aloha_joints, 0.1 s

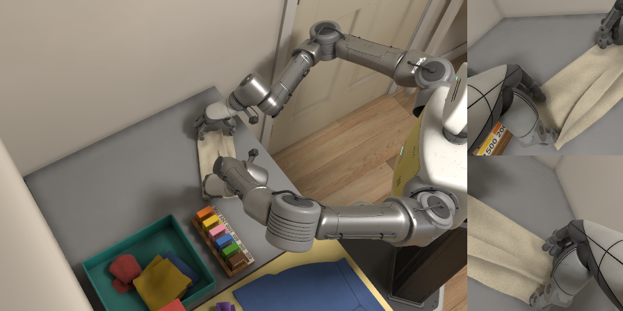R joints 63 40 -64 106 44 -72 60, 686 -45 19, -3 3 -100, 94 33 -2, 78, tips 11 4 133, 25 98 136, 6 98 136, -12 98 131. L joints 110 54 -124 104 -106 32 -83, 613 144 22, -11 -26 -96, -98 -13 15, 34, tips 13 -17 134, 16 -88 135, 7 -47 80, -11 -43 72. Torso joints 577. Base. Camera 452 919 1504, 9 -52 -85, -96 -26 6
[1.912, 0.946, -2.164, 1.811, -1.857, 0.559, -1.450, 0.33, 0.013, -0.017, 0.134, 0.016, -0.088, 0.135, 0.007, -0.047, 0.080, -0.011, -0.043, 0.072, 1.100, 0.693, -1.123, 1.845, 0.761, -1.250, 1.054, 0.75, 0.011, 0.004, 0.133, 0.025, 0.098, 0.136, 0.006, 0.098, 0.136, -0.012, 0.098, 0.131, 0.577, 0.000, 0.000, 0.000]

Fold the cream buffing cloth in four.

[1.910, 0.947, -2.152, 1.836, -1.921, 0.579, -1.378, 0.38, 0.012, -0.014, 0.134, 0.016, -0.092, 0.135, 0.007, -0.047, 0.080, -0.011, -0.043, 0.072, 1.101, 0.690, -1.125, 1.838, 0.773, -1.251, 1.051, 0.75, 0.011, 0.004, 0.133, 0.025, 0.098, 0.135, 0.006, 0.097, 0.136, -0.012, 0.098, 0.131, 0.577, 0.000, 0.000, 0.000]
